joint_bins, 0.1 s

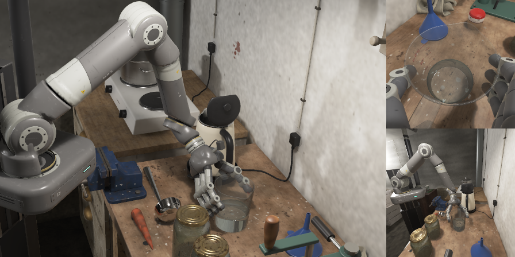R joints -52 49 11 112 -109 71 -133, 497 351 96, 76 -27 -59, -34 -94 0, 127, tips 0 -75 177, 30 75 179, 0 75 179, -30 75 179. Torso joints 885. Camera 904 -960 1102, -33 80 -49, 91 40 5

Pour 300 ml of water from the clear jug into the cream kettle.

128 128 128 128 128 128 128 220 128 128 128 128 128 128 128 128 128 128 128 128 128
